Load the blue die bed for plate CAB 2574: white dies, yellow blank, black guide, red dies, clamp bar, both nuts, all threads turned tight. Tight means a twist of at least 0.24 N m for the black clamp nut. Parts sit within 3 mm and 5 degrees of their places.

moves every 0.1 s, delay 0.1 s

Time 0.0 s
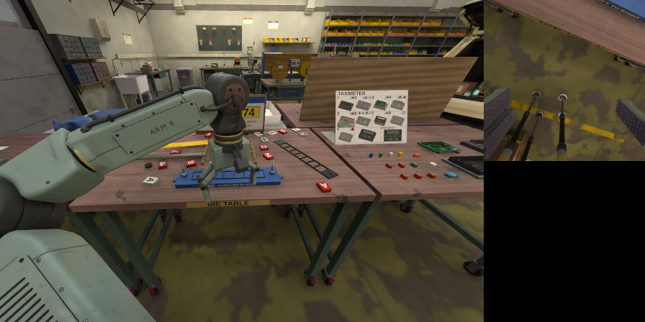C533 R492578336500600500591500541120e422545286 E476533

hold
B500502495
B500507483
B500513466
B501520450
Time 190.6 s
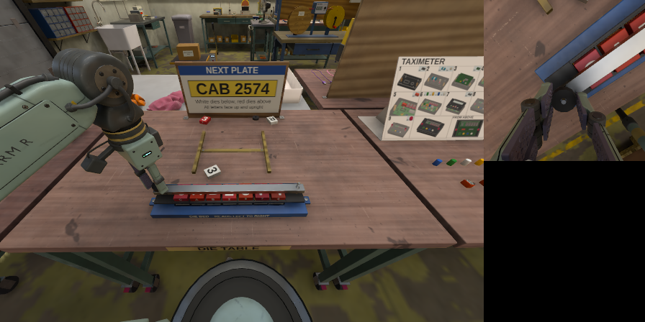C545 R447584315500600500573500431030e416549234 E500545

R500500501500563500500e499503502
R500500501499563500500e499502502
R500500501499562500500e501497500
R500500501500563500500e500500502
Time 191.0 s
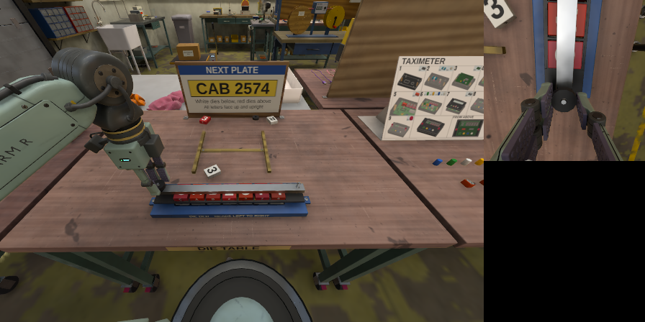C545 R446584315499600500494500400030e416549235 E500545

R500500501500563499500e499502500
R501500501500563499500e500500500
R501500501500563500500e501498500
R501500501500563500500e498505504
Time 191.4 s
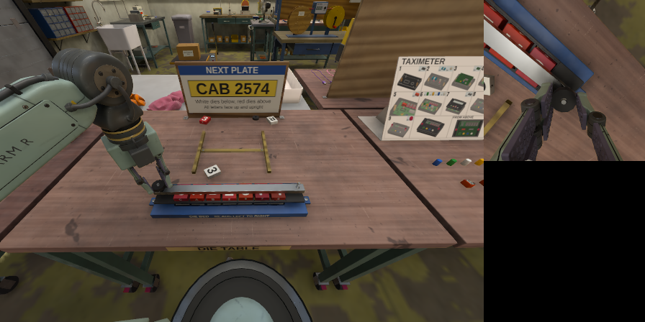C545 R446584315500600500419500441030e416549235 E500545

R501500501500559500510e493516510
R501500501500538500509
hold
hold
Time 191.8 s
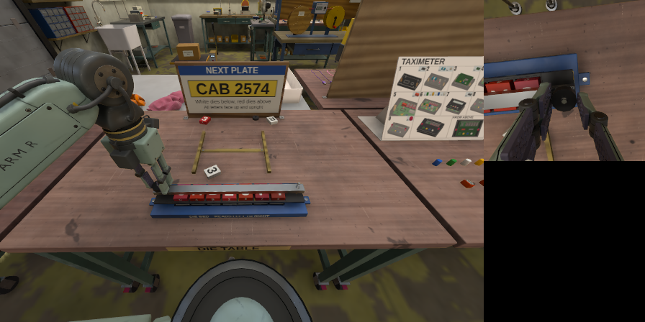C545 R447584316500600500401500513036e414554237 E500545

R500500500500496500500
R500500500500476500500e506486492
R499500499500453500500e512473485
R499500499500440500500
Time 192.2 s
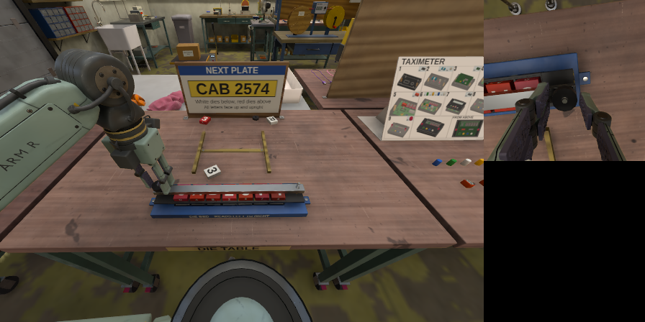C545 R447584316500600500400500504039e414552237 E500545

R499500499500437500500e509482491
R500500500500437500500e502496497
R500500500501438500500e499502499
R500500500501437500500e500499498
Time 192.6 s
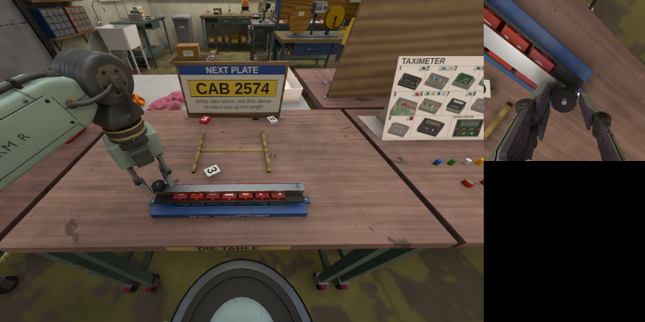C545 R446584315500600500432500427039e418544233 E500545

R500500499500438500500e500499499
R500500499500438500500e500500500
R501500500500436500500e500500500
R501500500500437500500e500501500
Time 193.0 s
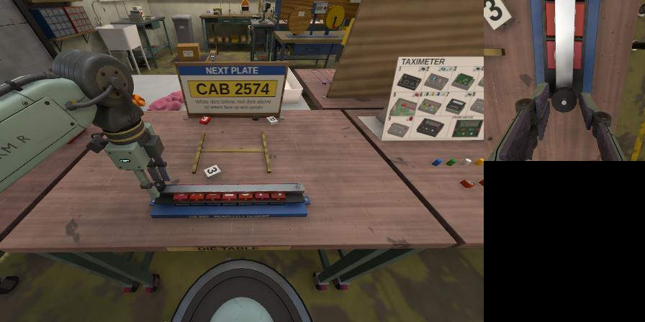C545 R446584315500600500513500401039e418545232 E500545

R501500499500437500500e500501500
R500500500500437500500e499501500
R500500500500438500500e500499500
R501500500500437500500e499501501
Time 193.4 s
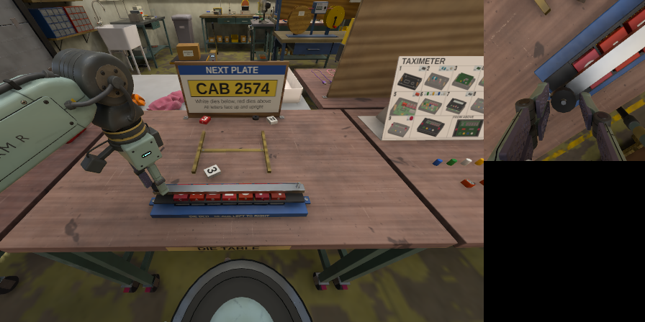C545 R447584315500600500585500447039e418544232 E500545

R501500500500438500500e500500500
R501500501500437500500e501498500
R500500501500436500500e501499500
R500500500500438500500e500501501
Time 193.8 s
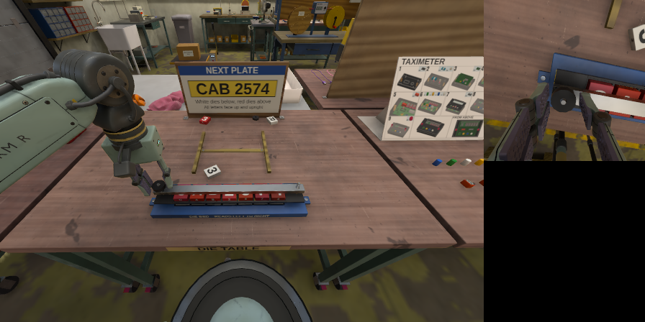C545 R447584315500600500595500532039e418544232 E500545

R500500500500438500500e498503502
R500500501500438500500e500499500
R500500501500437500500e500500501
R500500500500436501500e500500500
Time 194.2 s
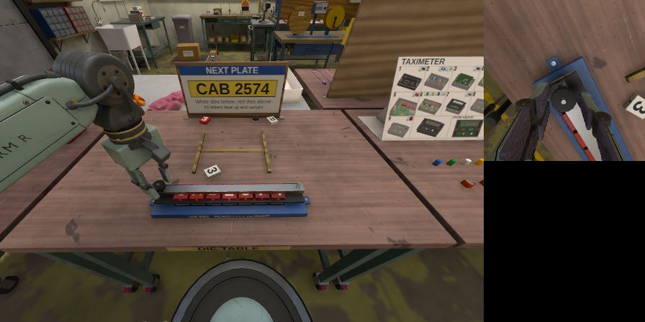C545 R447584315500600500537500593039e418544233 E500545

R500500500500437500500e500501500
R500500501500438500500e500500500
R499500501500441500485e501498499
R499500500500461501500
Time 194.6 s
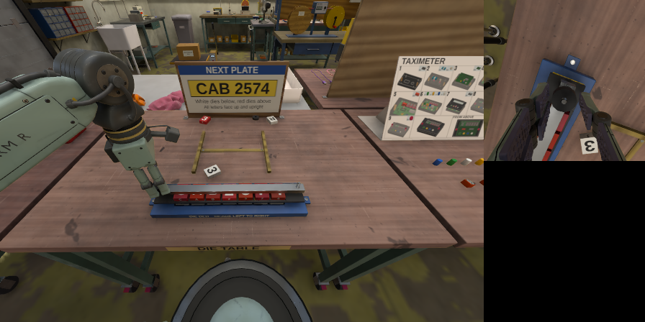C545 R447584316500600500452500588039e418544233 E500545

R500500500500485500500
R500500500500497500500
hold
hold
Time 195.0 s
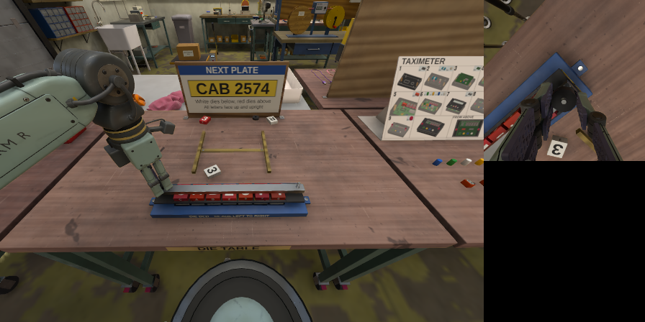C545 R447584316500600500424500565030e419543232 E500545

R500500500500501500493
hold
hold
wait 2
R501500500500524500500
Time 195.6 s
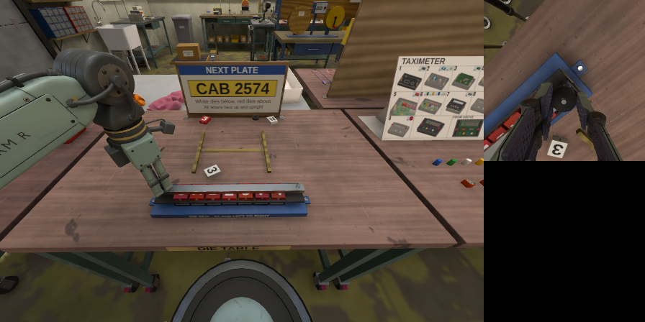C545 R447584316500600500425500566030e419543232 E500545

R501500500500548500500e490519508
R501500500500562500500e491519508
R501500500500563499500e496509503
R501500499500563499500e500501500
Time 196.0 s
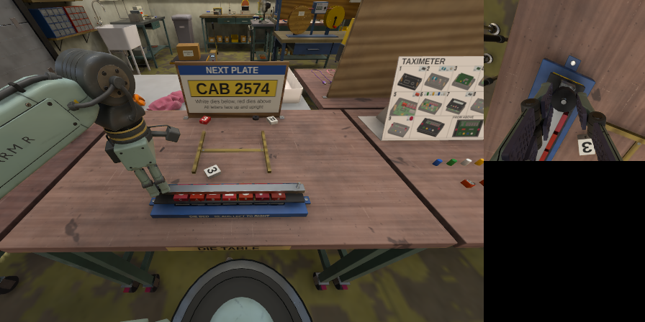C545 R447584316500600500469500595030e416548235 E500545

R501500499500562500500e500500500
R500500499500564500500e500500500
R500500500500562500500e500500500
R500500500500562500500e501498499
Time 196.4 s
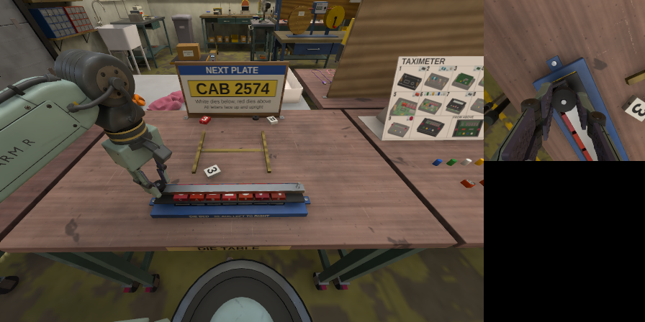C545 R447584315500600500554500584030e416549235 E500545

R500500500500563500500e501498498
R500500500500562500500e500501501
R500500500500563500504e500501502
R500500500500562500500e501498500
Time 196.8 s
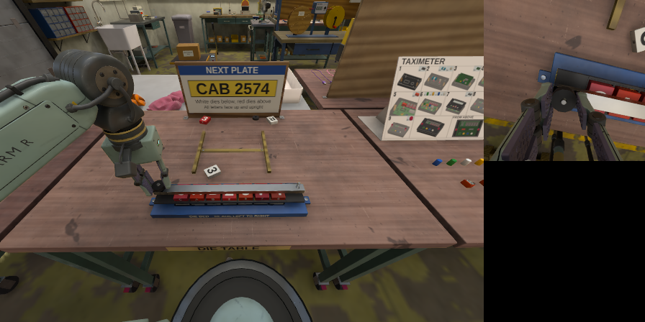C545 R447584315500600500599500513030e416549234 E500545

R500500500500563500500e501498499
R500500500500563500500e501498499
R500500501500562500500e499502502
R500500501500563500500e499502501
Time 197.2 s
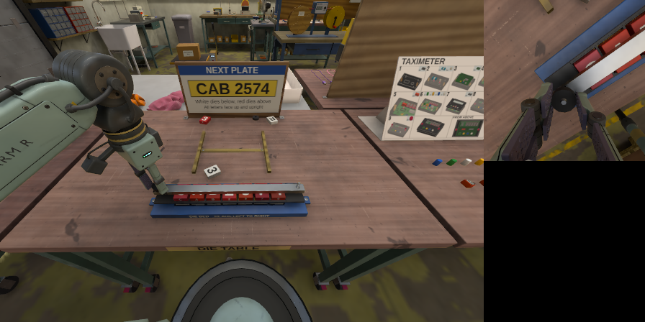C545 R447584315500600500574500433030e416549234 E500545

R500500501500563500500e499502500
R500500501500563500500e501498500
R500500501500563500500e499502501
R501500501499564500500e500499502
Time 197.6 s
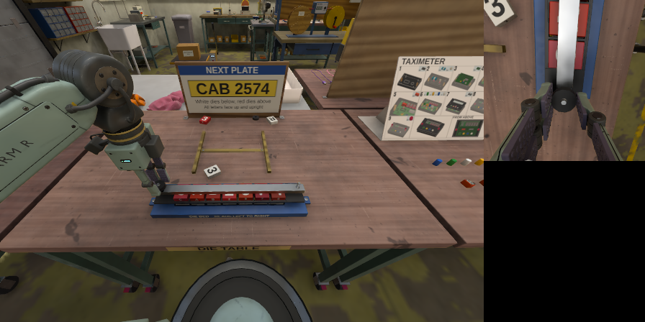C545 R446584315500600500496500400030e416549234 E500545

R501500501499562500500e501497500
R501500501500562500500e501498500
R501500501500563499500e498505503
R501500501500562499500e496509506
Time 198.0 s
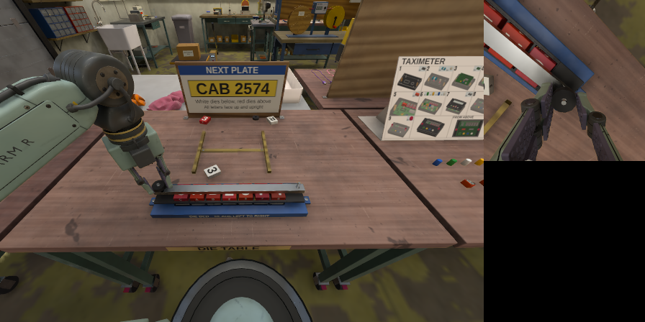C545 R446584315499600500419500441030e416549234 E500545

R501500501500559500510e496509506
R501500501500538500509
R501500500500516500500
R500500500500503499500
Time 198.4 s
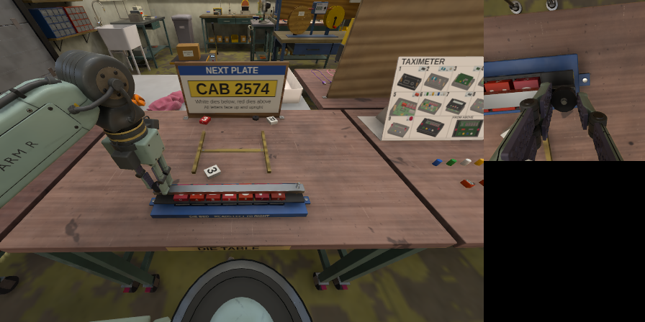C545 R447584316499600500401499512034e414552236 E500545

R500500500500497499500
R500500500500477500500e506486493
R500500500500456500500e512473486
R499499499500446500500
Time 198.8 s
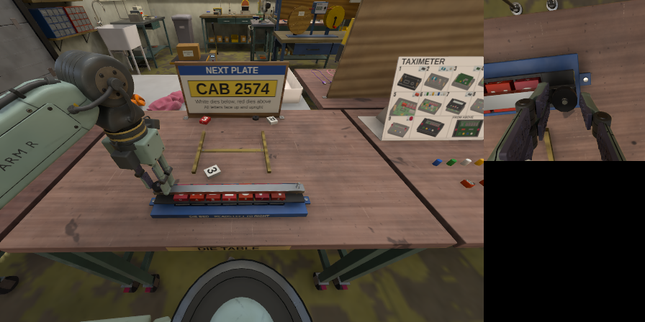C545 R447585316500600500400500503039e415551236 E500545

R499499499500444500500e506489494
R499500500500442500500e501498498
R500501500500443500500e499502500
R500500499500442500500e500500499
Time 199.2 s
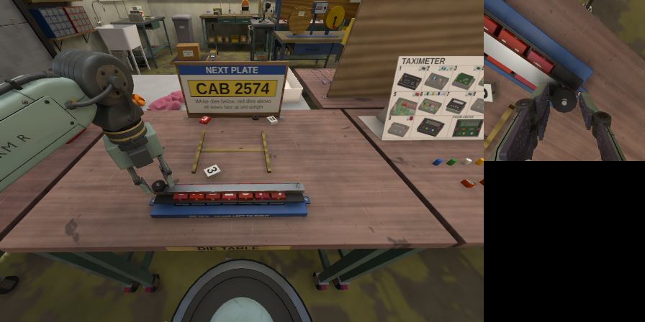C545 R447584315500600500427500432039e418544232 E500545

R500500499500443500500e500500499
R500500499500443501500e499502501
R501500500500443501500e500500500
R501500500500443500500e500500500
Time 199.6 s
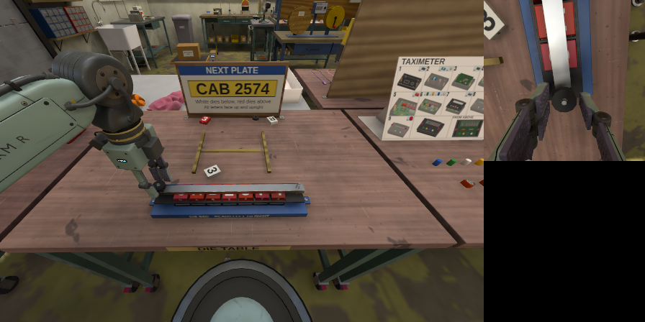C545 R446584315500600500500500400039e418545232 E500545

R500500500500442500500e500499499
R500500499500444500500e500500500
R501500500500443500500e500499499
R501500500500443500500e500500500
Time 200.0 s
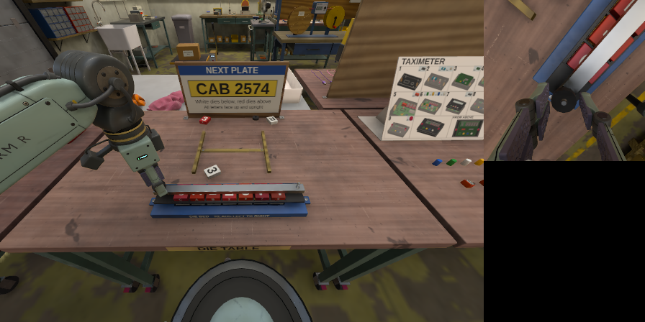C545 R447584315500600500572500430039e418544232 E500545

R501500500500446500485e501498499
R500500500500465500500
R500500500500486500500
hold
